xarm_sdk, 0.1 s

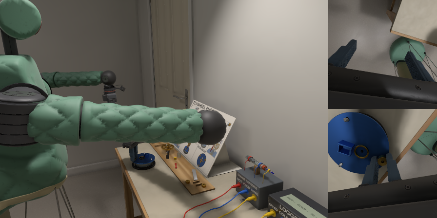R 482 173 52, 0 0 -100, -76 -65 0, 17. L 460 504 212, 0 0 -100, 0 -100 0, 100. Base. Camera 178 -965 615, 37 89 -26, 92 -40 -5
right.set_servo_cartesian([482.1, 173.2, 52.4, 179.9, 0.2, -49.7])
right.set_gripper_position(135)
left.set_servo_cartesian([460.4, 504.4, 212.1, 179.8, -0.2, 0.1])
left.set_gripper_position(770)
base.move(0.0, 0.0, 0.0)

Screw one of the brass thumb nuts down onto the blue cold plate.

right.set_servo_cartesian([482.5, 173.3, 53.1, 179.8, 0.2, -49.7])
right.set_gripper_position(251)
left.set_servo_cartesian([460.6, 504.3, 212.1, 179.8, -0.2, 0.1])
base.move(0.1, 0.0, 0.0)
